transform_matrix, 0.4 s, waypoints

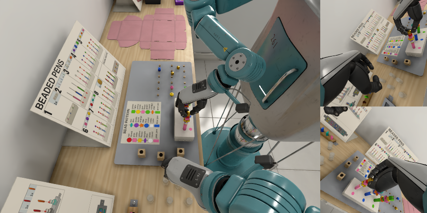R 360 97 172, 0 0 -100, 100 -7 0, 4, tips 14 37 124, 24 58 125, 5 54 124. L 393 311 212, 0 0 -100, -86 51 0, 13, tips 17 -27 106, 17 -66 107, 6 -44 74. Base. Camera 438 398 660, 2 -55 -84, -100 -3 -1
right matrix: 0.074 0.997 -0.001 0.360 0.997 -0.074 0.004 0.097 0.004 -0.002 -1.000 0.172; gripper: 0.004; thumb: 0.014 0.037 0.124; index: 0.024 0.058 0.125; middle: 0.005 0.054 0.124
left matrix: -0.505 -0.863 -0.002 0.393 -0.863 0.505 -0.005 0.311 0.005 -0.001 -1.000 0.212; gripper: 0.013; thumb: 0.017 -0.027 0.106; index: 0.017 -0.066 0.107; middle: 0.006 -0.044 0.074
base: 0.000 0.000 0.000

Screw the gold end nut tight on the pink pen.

right matrix: 0.074 0.997 -0.003 0.360 0.997 -0.074 0.001 0.097 0.001 -0.003 -1.000 0.174; gripper: 0.000; thumb: 0.020 0.052 0.118; index: 0.021 0.046 0.121; middle: 0.005 0.050 0.122
left matrix: -0.505 -0.863 -0.002 0.393 -0.863 0.505 -0.005 0.311 0.006 -0.001 -1.000 0.212; thumb: 0.017 -0.028 0.106; middle: 0.006 -0.044 0.073
